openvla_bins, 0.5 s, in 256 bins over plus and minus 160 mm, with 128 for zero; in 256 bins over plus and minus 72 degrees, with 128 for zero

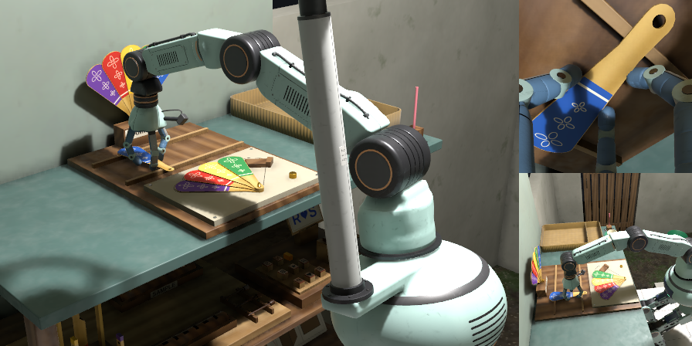R -278 -32 1903, 0 91 41, -61 32 -72, 46, tips 0 -33 147, 25 16 146, -25 16 147. Base. Camera 773, -1 -92 -40

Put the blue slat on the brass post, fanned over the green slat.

137 110 116 128 130 129 55 128 128 128 128 128 128 127 128 127 128 128 128
